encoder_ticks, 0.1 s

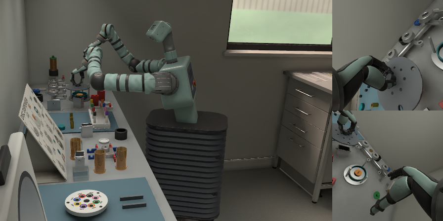R joints 80 45 2 80 107 -139 46, 641 -286 242, 0 1 -100, 87 50 0, 81, tips 13 -10 103, 18 89 104, 3 90 105. L joints 97 29 -52 84 97 -139 136, 625 28 147, 0 1 -100, -92 -39 0, 10, tips 13 -26 104, 20 -49 105, 5 -48 105. Torso joints 140. Base. Camera -132 1971 713, 12 -94 -32, -99 -14 6
2955,2554,2073,2961,3270,469,2568,81,13,-10,103,18,89,104,3,90,105,3153,2382,1452,3009,3147,468,3593,10,13,-26,104,20,-49,105,5,-48,105,140,0,0,2048

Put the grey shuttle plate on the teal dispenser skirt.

2958,2554,2066,2967,3274,466,2578,81,13,-10,103,18,89,104,3,90,105,3149,2392,1454,3021,3151,467,3597,0,15,-39,100,19,-41,102,5,-43,103,140,10,-34,2000
